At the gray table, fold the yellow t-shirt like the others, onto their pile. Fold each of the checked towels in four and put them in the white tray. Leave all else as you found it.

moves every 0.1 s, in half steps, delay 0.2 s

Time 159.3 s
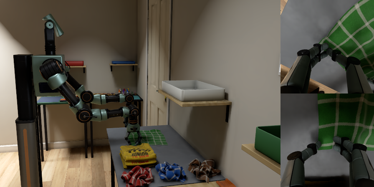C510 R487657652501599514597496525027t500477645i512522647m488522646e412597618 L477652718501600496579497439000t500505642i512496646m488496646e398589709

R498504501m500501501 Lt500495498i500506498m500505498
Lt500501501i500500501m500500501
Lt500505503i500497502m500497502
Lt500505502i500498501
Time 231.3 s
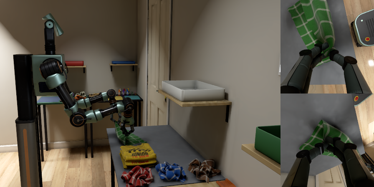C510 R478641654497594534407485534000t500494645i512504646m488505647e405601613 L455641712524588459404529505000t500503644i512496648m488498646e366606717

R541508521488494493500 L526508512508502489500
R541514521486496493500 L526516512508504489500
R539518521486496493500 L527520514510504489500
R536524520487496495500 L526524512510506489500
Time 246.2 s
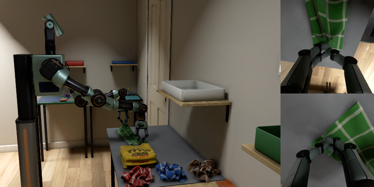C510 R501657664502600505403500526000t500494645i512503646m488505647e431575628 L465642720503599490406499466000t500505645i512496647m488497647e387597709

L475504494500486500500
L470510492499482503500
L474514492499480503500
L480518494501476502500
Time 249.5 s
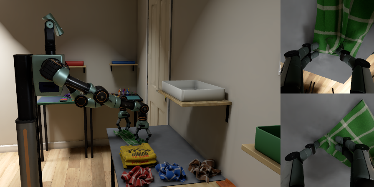C510 R504657664502600505403500526036t500473645i512526646m488526647e435569628 L465656723502600492420497440040t500529645i512472647m488472646e386598711

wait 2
R495480494502502499500 L509482509
R497462488 L518468518
R497454484502504499500 L524460526501500497500
R498450477505510497500 L519460526499500494500
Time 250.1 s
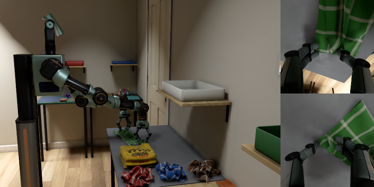C510 R504654663502600506404500527036t500473645i512526646m488526647e434572627 L467654724502600492420497440040t500529645i512472647m488472646e386597712

R493452470511518495500 L516458525499500489500
R491456467513522494500 L510460522498500487500
R492462469513524494500 L504466518498500487500
R493470470512524492500 L500474513498500487500
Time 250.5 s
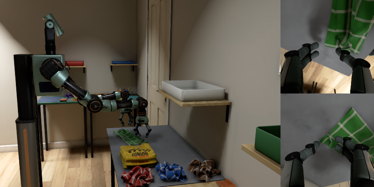C510 R503645659506599511406501535036t500473645i512526646m488526647e426583624 L471647729507599491420501440040t500529645i512472647m488472646e389595716

R492476475512522492500 L498480510498500487500
R494484483509514496500 L498486505500500491500
L499494503500500496500
L499498498
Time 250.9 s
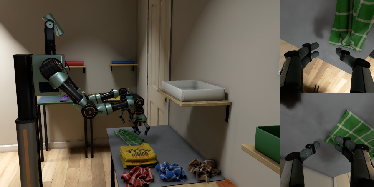C510 R502639653513598518413502550036t500473645i512526646m488526647e419591619 L472642732516598490420507440040t500529645i512472647m488472646e386597718

hold
hold
hold
hold
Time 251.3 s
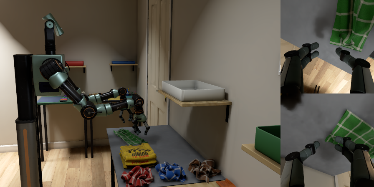C510 R502639653513597518414502551036t500473645i512526646m488526647e419592618 L472641732517598490420508440040t500529645i512472647m488472646e386597719

R498498501
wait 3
L499500483500500487500
L497502466500502476500
L494504454500502471500
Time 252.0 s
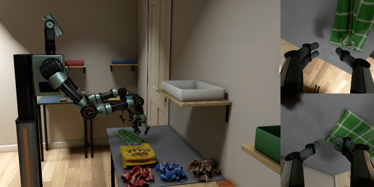C510 R502639653513597518414502551036t500473645i512526646m488526647e419592618 L472641732518598490421508440040t500529645i512472647m488472646e386597719

L495506456500502471500
L496522460499502474500
L500536467500502480500
R500498500 L500552478499500489500
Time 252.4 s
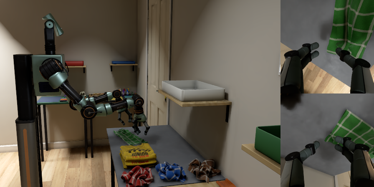C510 R502639653513597518414502551036t500473645i512526646m488526647e419592618 L472643723537592489423524441040t500529645i512472647m488472646e376603711

L499554489500500496500
L498536496
hold
hold
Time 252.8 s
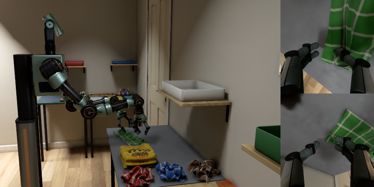C510 R502639653513597518414502551036t500473645i512526646m488526647e419592618 L472653719543590489424529441040t500529645i512472647m488472646e370605707

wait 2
L498500501
L500500500
L499500498
hold
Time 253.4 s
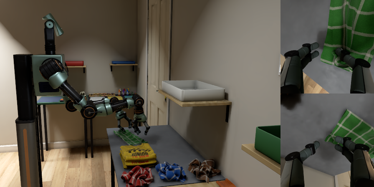C510 R502639653513597518414502551036t500473645i512526646m488526647e419592618 L472654719543590489424529441040t500529645i512472647m488472646e370605707

L497500499
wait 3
L503498501
L506498504
L507498506
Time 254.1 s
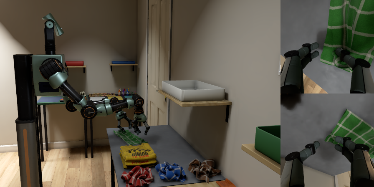C510 R502639653513597518414502551036t500473645i512526646m488526647e419592618 L472654719543590489424529441040t500529645i512472647m488472646e370605707

L508500507
L510500506
L510498506
L508498507
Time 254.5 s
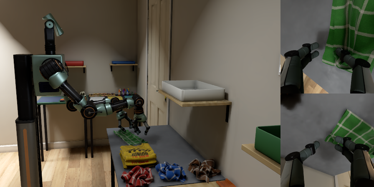C510 R502639653513597518414502551036t500473645i512526646m488526647e419592618 L474655720543590489424529441040t500529645i512472647m488472646e371605708

L508500507
L510500506
L509500505
L507500506
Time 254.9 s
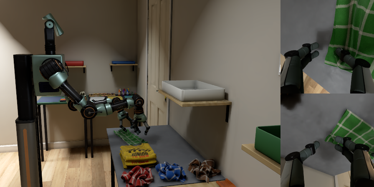C510 R502639653513597518414502551036t500473645i512526646m488526647e419592618 L476655722543590489424529441040t500529645i512472647m488472646e373604710

L507498506
L507498506
hold
Lt500499500
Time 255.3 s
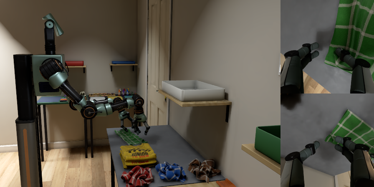C510 R502639653513597518414502551036t500473645i512526646m488526647e419592618 L478655723543590489424529441040t500529645i512472647m488472646e376603711

hold
hold
Rt500502500i500499500m500498500 L494466505496494502500t500495500i500505500m500504500
Rt500510498i500493499m500492498 L493436512493488503500
Rt500502500i500498500m500498500 L493436514489480505500m500504500
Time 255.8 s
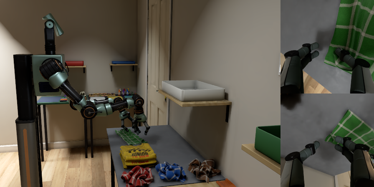C510 R502639653513597518414502551036t500473645i512526646m488526647e419592618 L479655724543590489424529441040t500529645i512472647m488472646e376603712

Rt500510497i500492498m500491498 L492458511486472509500t500495498i500504499m500504499
Rt500498501i500500501m500501501 L492474506484468512500t500499500i500501500m500502500
Rt500497501i500501501 L494480505484468512500t500501500
Rm500504501 L496482502485468510500t500502501m500500501
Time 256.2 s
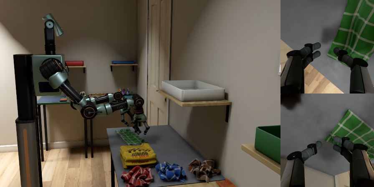C510 R502639653513597518414502551025t500479644i512522646m488521646e419592618 L478644726541590488432521430029t500523645i512477646m488476646e377602714

L498484501485468510500
R495498503500498500500 L499484498483468510500
R491498504500496500500 L501484497484466512500
R490500507500494500500 L500486496485466511500
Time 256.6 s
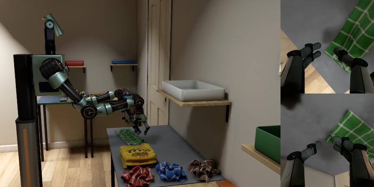C510 R502639653513597518414502551029t500476645i512522647m488523647e419592618 L477641727537592487450508414030t500524645i512477646m488477647e379601715

R490500507500494500500 L502488495485468511500
R489500510500492500500 L504488494485468511500
R489498510500492500500 L506488493486466513500
R487498510501492502500 L505490491486468513500
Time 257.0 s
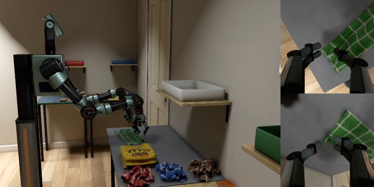C510 R501639655512597519412502548029t500476645i512522647m488523647e418592619 L477639726532593484472494404030t500524645i512477646m488477647e383599716

R485500511501490502500 L504490489488468512500
R485500511502488499500 L504492489488466512500
R485500511502488499500 L506492488488466512500
R486498513500490500500 L504494489488466512500
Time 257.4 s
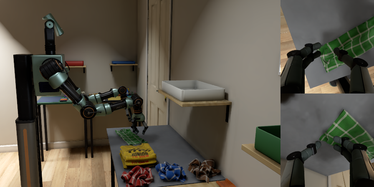C510 R498640657510597520409501542029t500476645i512522647m488523647e417592620 L479637724527595482496483402030t500524645i512477646m488477647e387597716

R486500513501490502500 L504494489490466511500
R487500510501490502500 L504496489491466513500
R489500510502490499500 L505496487491466513500
R489498510502490499500 L504496485493466512500
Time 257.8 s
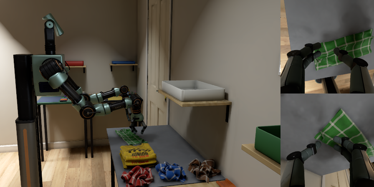C510 R496640660508597521406501535029t500476645i512522647m488523647e416592622 L480636722523595481522476406030t500524645i512477646m488477647e390595715

R489498510500490500500 L503498483493466514500
R488498508500490500500 L504500485493466514500
R489500510500490500500 L504500485493466514500
R488500508501490502500 L503502483493464514500
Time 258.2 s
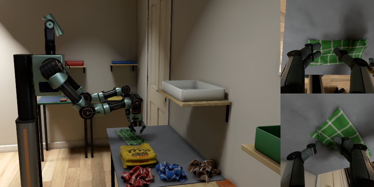C510 R494640662507597523404500528029t500476645i512522647m488523647e415593623 L481636719518596481547474416030t500524645i512477646m488477647e393592714

R490500507501488502500 L504500480493464512500
R490500507503488501500 L506504480493466512500
R489500510502488499500 L506504480493466512500
R489498510500490500500 L506504480493466514500
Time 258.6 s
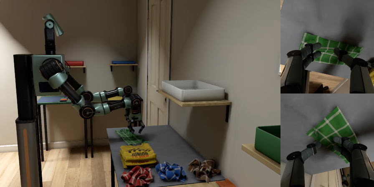C510 R492640664504597523402500520029t500476645i512522647m488523647e415592623 L482636716514597480569476432030t500524645i512477646m488477647e396590713

R491498509500490500500 L503504479493466514500
R490498507503488501500 L505504478493466514500
R490500507503488501500 L505506478493466514500
R490500507500490500500 L504508476495466513500
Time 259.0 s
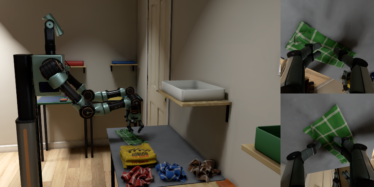C510 R490641666502597524401499512029t500476645i512522647m488523647e414592624 L483638712509597478586481452030t500524645i512477646m488477647e400587711

R493498508500490500500 L505508478495466513500
R490498507500488500500 L504508476496466515500
R492498506500490500500 L505506478495468513500
R493500503500494500500 L501504484497480508500
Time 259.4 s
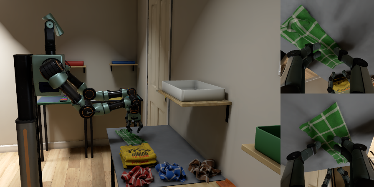C510 R489641668500597525400499504029t500476645i512523647m488523647e414592625 L485640707505597476596489476030t500524645i512477646m488477647e403584710

L498500496499492503500
hold
hold
hold
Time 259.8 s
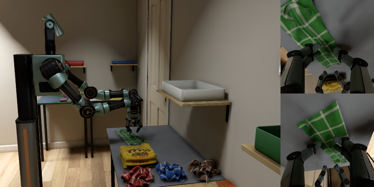C510 R488641669499597525400499499029t500476645i512523647m488523647e414592626 L486641704502597474600496491030t500524645i512477646m488477647e405581710

B500503497
B500509491
B499517485
B499524478
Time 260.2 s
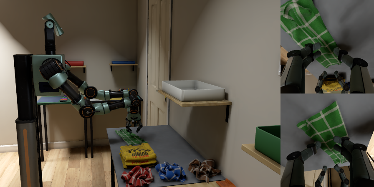C510 R488641668499597525400499500029t500476645i512523647m488523647e414592626 L486641704502597474599496491030t500524645i512477646m488477647e405581710

R496496506500500500500 B499530473
B499536466
B499543460
B500548454
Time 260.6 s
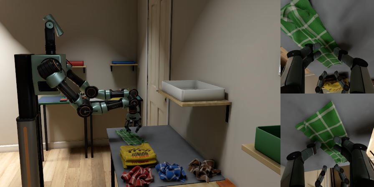C510 R486641669500597526400498506029t500476645i512523647m488523647e410592630 L486641704500597474599496484030t500524645i512477646m488477647e406581715

B500553450
B500558445
B500563441
B500566438
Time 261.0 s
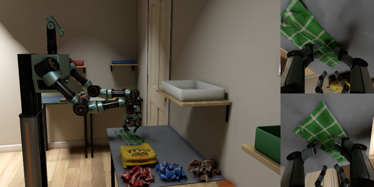C510 R482641669504597525402498520029t500476645i512523647m488523647e403592640 L487641704496597475596496471030t500524645i512477646m488477647e409581725

B500568436
B501573432
B501575430
B501575430
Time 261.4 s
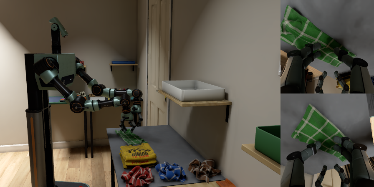C510 R477641670508597524407498537029t500476645i512523647m488523647e394592656 L489641703492597476589496454030t500524645i512477646m488477647e416581738

B501575429
B501575429
B501577427
B501574430
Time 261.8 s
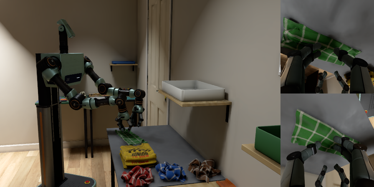C510 R473641673513597522417499556029t500476645i512523647m488523647e388592676 L491641703487597478577496437030t500524645i512477646m488477647e426581752

B501572432
B501569435
B500567437
B500565439
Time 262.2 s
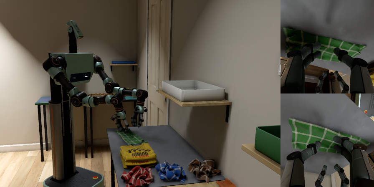C510 R469641676517597519430499571029t500476645i512522647m488523647e386592696 L492641702483597481563496422030t500524645i512477646m488477647e439581763

B500561442
B500557447
R498498501 B500550453
B499546457
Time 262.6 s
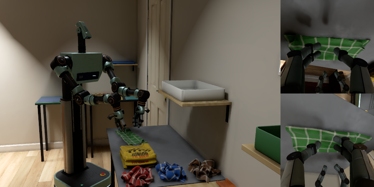C510 R466641679520597515443499582029t500476645i512523647m488523647e388592714 L493641701480597484548496413030t500524645i512477646m488477647e452581770

B499539463
B499534468
B500526475
B499521480
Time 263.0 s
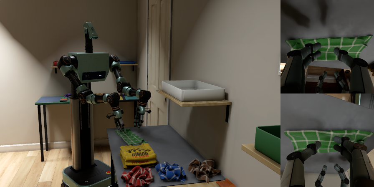C510 R464641682522597513454499589029t500476645i512523647m488523647e392592727 L494641700478597486538496407030t500524645i512477646m488477647e462581774

B499513487
B499507493
hold
hold
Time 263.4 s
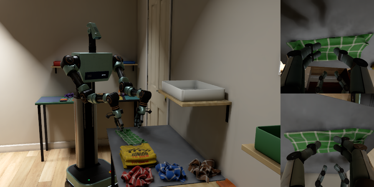C510 R463641683522597512458499591029t500476645i512523647m488523647e394592732 L495641700477597488533496406030t500524645i512477646m488477647e467581776

hold
hold
hold
B499502498
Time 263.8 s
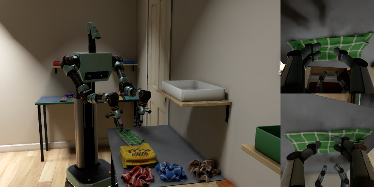C510 R463641683522597512458498591029t500476645i512522647m488523647e394592733 L494641700477597488533496406030t500524645i512477646m488477647e467581776

B497512489
B494528476
B492542464
B491547460
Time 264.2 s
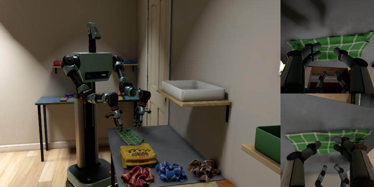C510 R462641683523597512460498592029t500476645i512522647m488523647e394592734 L493641699477597489531496405030t500524645i512477646m488477647e467581776

B491543464
B494529476
hold
hold
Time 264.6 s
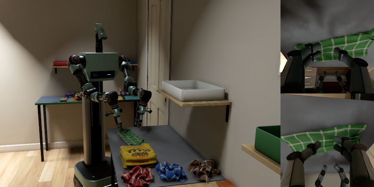C510 R462641692523597509470499595029t500476645i512523647m488523647e398592747 L495641704476596490521495402030t500524645i512477646m488477647e475581781

hold
hold
hold
hold
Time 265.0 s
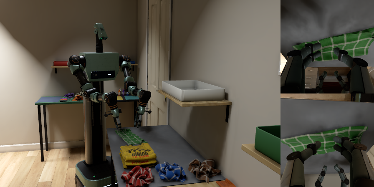C510 R460642689524597509471498596029t500476645i512523647m488523647e398592748 L493641702476597491520496402030t500524645i512477646m488477647e477581781

hold
hold
hold
hold
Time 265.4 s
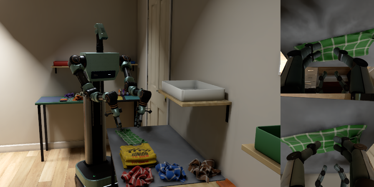C510 R461641691524597509471499596029t500476645i512523647m488523647e398592749 L494641703476597491520496402030t500524645i512477646m488477647e477581782

R514502493499494507500 L488500488504504494500
R531504485499486516500 L476504474507508488500
R538504482500484518500 L473504466509508487500
R530506484499488516500 L477504471509506487500
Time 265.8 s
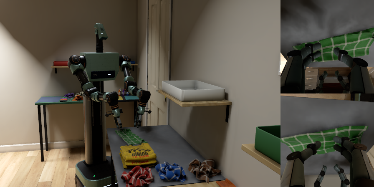C510 R463642689520598509468498595029t500476645i512523647m488523647e399590748 L492642701478597493518497402030t500524645i512477646m488477647e476580781

R523502489497490512500 L479502479506506488500
R512498497 L485498492
hold
L499496507500500500500
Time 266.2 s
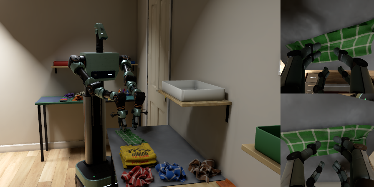C510 R469643686508599510460494592029t500476645i512523647m488523647e408577738 L488643695487599499513501401030t500524645i512477646m488477647e476566771

hold
R498498501 L500496504
hold
hold
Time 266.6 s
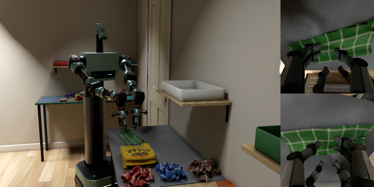C510 R469643686509599510460495592029t500476645i512523647m488523647e408576738 L488643695487599499513501401030t500524645i512477646m488477647e476563770

hold
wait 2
R497496504
hold
hold
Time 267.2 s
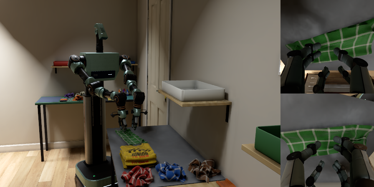C510 R469643686509599510460495592029t500476645i512523647m488523647e408576738 L488643695487599499513501401030t500524645i512477646m488477647e476563770

hold
R497502504 L498500505e502500499
R497516504e502512495 L498514505e502512499
R497532504e501526493 L498530505e503526496
R498544501e503532492 L498544505e506526493
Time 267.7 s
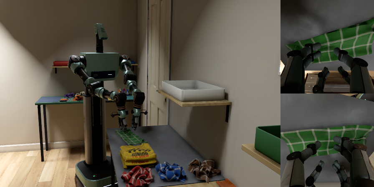C510 R468644686509599510460495592029t500476645i512523647m488523647e408577738 L488644695487599499513501401030t500524645i512477646m488477647e476563770

R498546501e501536493 L498546505e507522492
R499540503e502536495 L498538505e503532496
R497526504e501532497 L498524505e495550504
Re502514495 Le495532504
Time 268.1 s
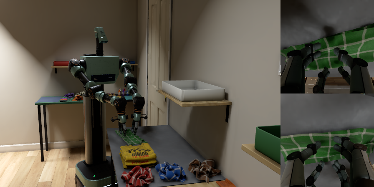C510 R468653686509599510460495592029t500476645i512523647m488523647e408584738 L488653695487599499513501401030t500524645i512477646m488477647e477569769

hold
hold
hold
hold
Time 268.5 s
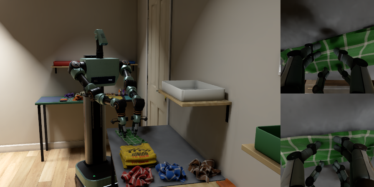C510 R468655686509599510460494592029t500476645i512523647m488523647e408589738 L488655695487599499513501401030t500524645i512477646m488477647e476576770

R501502502500498500500 L499500507
R501506502 L497502508
L497502508
hold
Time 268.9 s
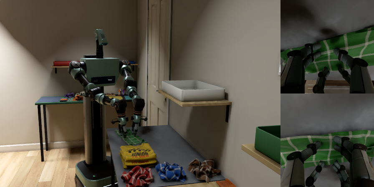C510 R469656686509599510459494591029t500476645i512523647m488523647e408589738 L488656695487599499513501401030t500524645i512477646m488477647e476576770

hold
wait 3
L499498507
R497502504 L498500505
R497504504 L496504506
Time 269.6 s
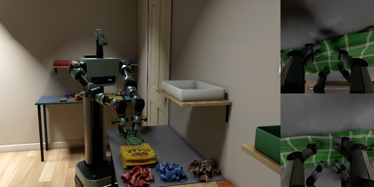C510 R469656686509599510459494591029t500476645i512523647m488523647e408588737 L488656695487599499513501401030t500524645i512477646m488477647e476576770

R499504503 L496502506
R499504503 L497504508
Li500499501
R497504504t500499501
